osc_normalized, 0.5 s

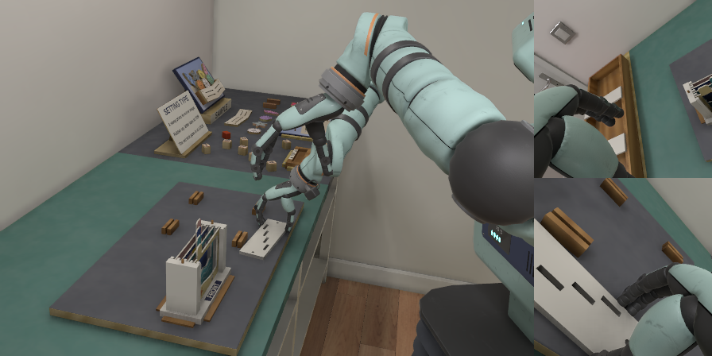R 402 -407 31, 0 0 -100, 86 -51 0, 48, tips 13 9 105, 18 70 105, 3 71 105. L 461 -14 327, 0 0 -100, -100 0 0, 81, tips 13 10 103, 18 -88 105, 3 -90 105. Base. Camera 624 697 622, -16 -91 -39, -99 15 6

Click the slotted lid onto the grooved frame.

[0.003, 0.000, 0.101, 0.000, 0.000, 0.000, 0.15, 0.002, 0.010, -0.005, -0.004, -0.008, -0.002, 0.000, -0.005, -0.005, 0.000, 0.000, 0.000, 0.000, 0.000, 0.000, -1.00, 0.000, 0.000, 0.000, 0.000, 0.000, 0.000, 0.000, 0.000, 0.000, 0.000, 0.000, 0.000]
